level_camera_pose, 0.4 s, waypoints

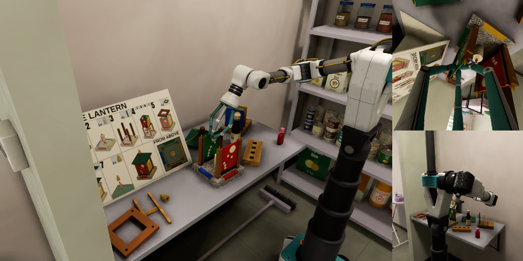R 76 637 1052, -45 83 -34, 62 1 -79, 6, tips 0 -10 200, 7 6 200, -6 6 200. Base. Camera 808, 0 50 86, 100 -1 0
R519659513455583466562501421006t500500500i500500500m500500500 B500500500

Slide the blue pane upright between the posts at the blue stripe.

R519659513455583466562501421028t500488499i510505500m490504500
